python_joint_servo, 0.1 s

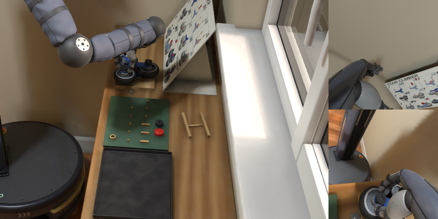R joints 30 42 -48 90 87 -87 -94, 402 -194 836, 0 1 -100, -58 81 1, 27, tips 15 26 124, 24 68 125, 7 69 125, -10 41 66, -22 39 59. L joints 87 -7 -36 71 26 -115 41, 610 -23 1313, 0 0 -100, -100 0 0, 96, tips 15 12 123, 21 -106 124, 4 -106 125, -13 -107 122, -28 -104 102. Torso joints 781. Camera 111 -1605 1815, 24 74 -63, 97 -24 8
right.servo_j([0.532, 0.726, -0.837, 1.579, 1.523, -1.519, -1.638])
right.gripper.move(0.027)
right.move_thumb(0.015, 0.026, 0.124)
right.move_index(0.024, 0.068, 0.125)
right.move_middle(0.007, 0.069, 0.125)
right.move_ring(-0.010, 0.041, 0.066)
right.move_little(-0.022, 0.039, 0.059)
left.servo_j([1.522, -0.116, -0.636, 1.245, 0.453, -2.009, 0.718])
left.gripper.move(0.096)
left.move_thumb(0.015, 0.012, 0.123)
left.move_index(0.021, -0.106, 0.124)
left.move_middle(0.004, -0.106, 0.125)
left.move_ring(-0.013, -0.107, 0.122)
left.move_little(-0.028, -0.104, 0.102)
torso.move(0.781)

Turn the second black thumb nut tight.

right.servo_j([0.629, 0.660, -0.927, 1.505, 1.500, -1.686, -1.876])
right.gripper.move(0.020)
right.move_thumb(0.015, 0.030, 0.124)
right.move_index(0.024, 0.063, 0.125)
right.move_middle(0.007, 0.065, 0.125)
right.move_little(-0.021, 0.039, 0.060)
left.servo_j([1.522, -0.116, -0.636, 1.246, 0.453, -2.010, 0.718])
